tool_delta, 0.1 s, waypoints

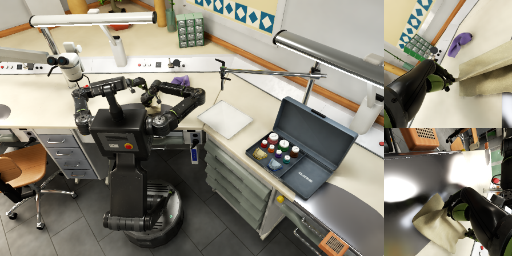R -380 1184 1410, 4 89 44, -95 17 -25, 0, tips 13 61 116, 23 51 123, 4 42 118, -10 43 56, -22 42 51. L -436 1181 1605, 16 92 36, -78 34 -53, 0, tips 16 -50 124, 27 -52 126, 4 -33 117, -10 -43 56, -22 -42 51. Base. Camera 1235, -4 71 70, 100 6 0

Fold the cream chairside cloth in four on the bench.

R500500500500500500500t506512491i497488494m501499499r500500500l501499501 L499501502500500501500t504467480i490523488m500502499r500500500l500500500 B500500500
